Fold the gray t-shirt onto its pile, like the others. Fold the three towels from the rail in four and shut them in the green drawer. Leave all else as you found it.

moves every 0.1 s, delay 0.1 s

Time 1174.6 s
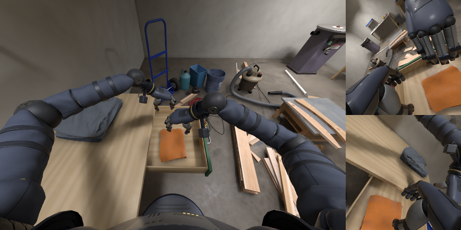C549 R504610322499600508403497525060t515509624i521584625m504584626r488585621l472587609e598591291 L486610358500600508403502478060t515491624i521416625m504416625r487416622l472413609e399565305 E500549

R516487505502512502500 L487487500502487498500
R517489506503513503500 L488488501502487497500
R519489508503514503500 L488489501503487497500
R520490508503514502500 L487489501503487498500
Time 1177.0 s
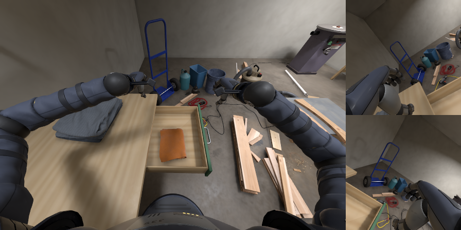C549 R550587356487592537502463593060t515509624i521584625m504584626r488585621l472587609e616586275 L463587368513592538501538408060t515491624i521416625m504416625r487415622l472413609e384564294 E500549

R507494515503503516500 L499493507503498484500
R507494515503503516500 L500494507503498484500
R506494515503503515500 L500494507503497485500
R506494515503503515500 L500495507503497485500
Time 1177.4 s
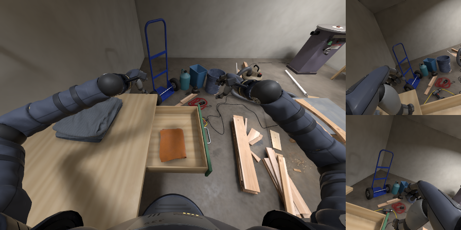C549 R552584363468585543516460591060t515509624i521584625m504584626r488585621l472587609e618588271 L463584372533584542514540409060t515491624i521416625m504416625r487415622l472413609e381567290 E500549

R506495514503502515500 L501495508503498485500
R505496513503502514500 L501495508503498486500
R504495514503503514500 L501495508503497486500
R504495514503503513500 L502496507503497486500
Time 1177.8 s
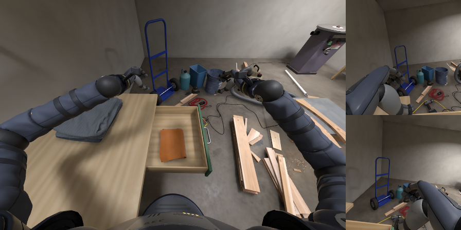C549 R554581369452574547527461588060t515509624i521584625m504584626r488585621l472587609e617592269 L464581375548574547526539412060t515491624i521416625m504416625r487415622l472413609e380572288 E500549

R504496513503502513500 L503496507503498487500e502508499
R503497512503502513500 L504496508502498488500
R503497512502503512500 L504496508502498488500
R503497512502502511500 L504497507502498488500
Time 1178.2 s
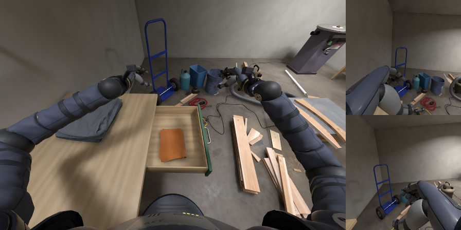C549 R555579375440561552538464585060t515509624i521584625m504584626r488585621l472587609e614596269 L466578379560561551537536414060t515491624i521416625m504416625r487415622l472413609e381576287 E500549

R502496512502502511500 L504497506503498489500
R502497511502502511500 L504497506502498490500
R502497510502502510500 L505497507502498490500
R502498510502502509500 L505498506502498490500
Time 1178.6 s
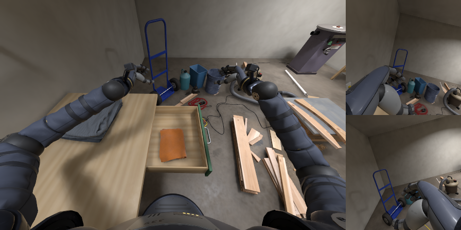C549 R556577380432549555546469583060t515509624i521584625m504584626r488585621l472587609e610600270 L468577382568549555545532416060t515491624i521416625m504416625r487415622l472413609e384581287 E500549

R501498509502502508500 L505498505502498491500
R500499505501501505500
L501500501
hold
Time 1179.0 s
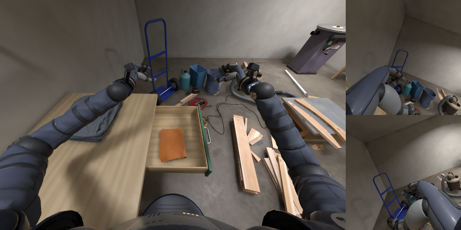C549 R556576383429541557550472582060t515509624i521584625m504584626r488585621l472587609e606603271 L470576384571541557549529418060t515491624i521416625m504416625r487415622l472413609e387586288 E500549

hold
hold
B500500504
B500500510
B500500517
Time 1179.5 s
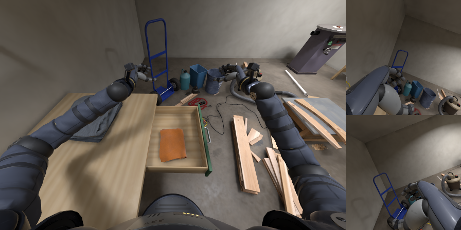C549 R556576383429541558550472582060t515509624i521584625m504584626r488585621l472587609e606603271 L470576384571541557549529418060t515491624i521416625m504416625r487415622l472413609e387586288 E500549

B500500524
R498500500 L498500500 B500500531
B500500538
B500500544
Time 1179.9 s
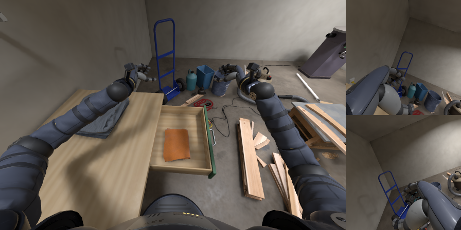C549 R556576383429541558550472582060t515509624i521584625m504584626r488585621l472587609e606603271 L470576384571541557549529418060t515491624i521416625m504416625r487415622l472413609e387586288 E500549

L499500499 B500500550
R499500500 B500500555
B500500560
L499500500 B500500565
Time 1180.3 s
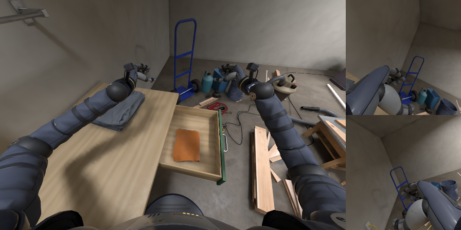C549 R555576383429541558550472582060t515509624i521584625m504584626r488585621l472587609e606603271 L469576384571541557549529418060t515491624i521416625m504416625r487415622l472413609e387586288 E500549

B500500569
R499499500 B500500573
B500500576
B500500579
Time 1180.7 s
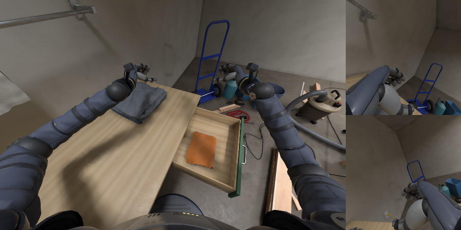C549 R555576383429541558550472582060t515509624i521584625m504584626r488585621l472587609e606603271 L469576384571541557549529418060t515491624i521416625m504416625r487415622l472413609e387586288 E500549

B500500581
L499499499 B500500582
B500500583
B500500584
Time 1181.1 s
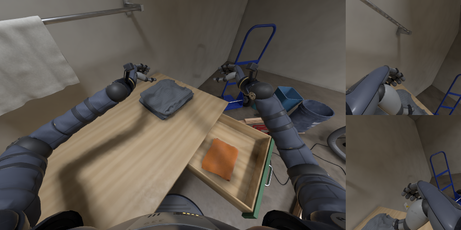C549 R555576384429541557550472582060t515509624i521584625m504584626r488585621l472587609e606603271 L469576384571541557549529418060t515491624i521416625m504416625r487415622l472413609e387586287 E500549

B500500584
B500500583
B500500582
B500500580
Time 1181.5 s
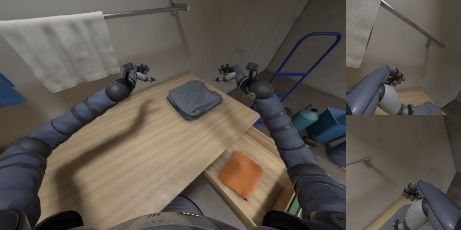C549 R555576384429541557550472582060t515509624i521584625m504584626r488585621l472587609e606603271 L469576384571541557549529418060t515491624i521416625m504416625r487415622l472413609e387586287 E500549

B500500577
B500500574
L501500500 B500500570
B500500566
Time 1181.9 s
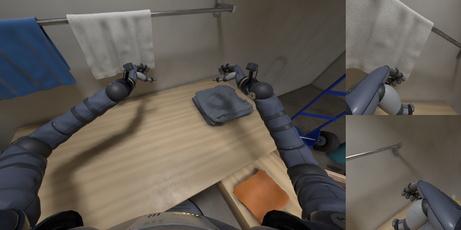C549 R555576384429541558550472582060t515509624i521584625m504584626r488585621l472587609e606603271 L469576384571541557549529418060t515491624i521416625m504416625r487415622l472413609e387586287 E500549

B500500561
B500500556
R501500499e503497499 B500500550
B500500544
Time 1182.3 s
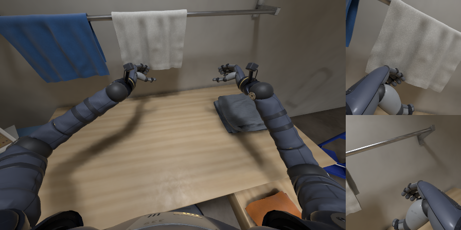C549 R555576384429541558550472582060t515509624i521584625m504584626r488585621l472587609e606603271 L469576384571541557549529418060t515491624i521416625m504416625r487415622l472413609e387586288 E500549

L502500500 B500500538
R501500500 B500500532
B500500525
B500500518
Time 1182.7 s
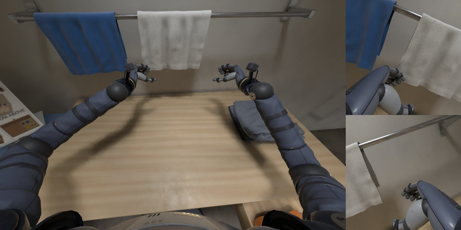C549 R555576383429541558550472582060t515509624i521584625m504584626r488585621l472587609e607603271 L469576384571541557549529418060t515491624i521416625m504416625r487415622l472413609e387586288 E500549

R501500499 L501499499 B500500511
R502500499 B500500505
L501499500
hold
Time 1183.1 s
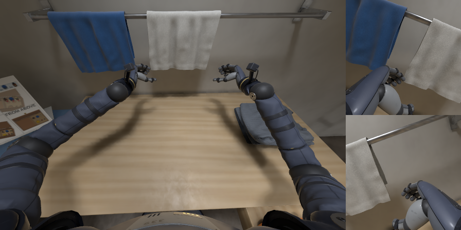C549 R556576383429541558550471582060t515509624i521584625m504584626r488585621l472587609e607603271 L470576384571541557549529418060t515491624i521416625m504416625r487415622l472413609e387586288 E500549

hold
L500500500
hold
hold
R498499506 L497499504
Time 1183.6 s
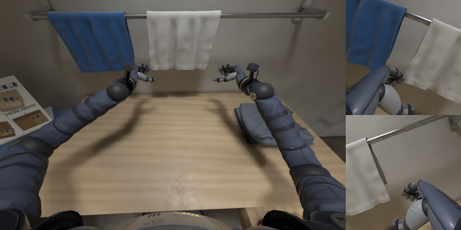C549 R556576383429541558550472582060t515509624i521584625m504584626r488585621l472587609e607603271 L470576384571541557549529418060t515491624i521416625m504416625r487415622l472413609e387586288 E500549

R496497512 L494498509
R494497515500499500500 L493497513
R493497517 L494498514
R491496518 L495498515500499500500
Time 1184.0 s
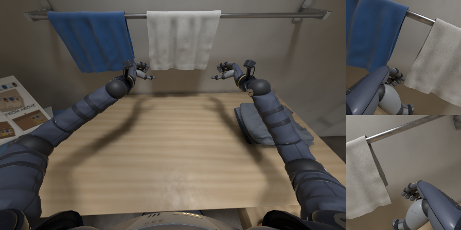C549 R554575388429541557549472582060t515509624i521584625m504584626r488585621l472587609e605602275 L468575388571541557549529418060t515491624i521416625m504416625r487415622l472413609e388585289 E500549

R489497518 L497497515
R489498517 L498497515500499500500
R488498517500499500500 L499499515
R487498516 L501499515
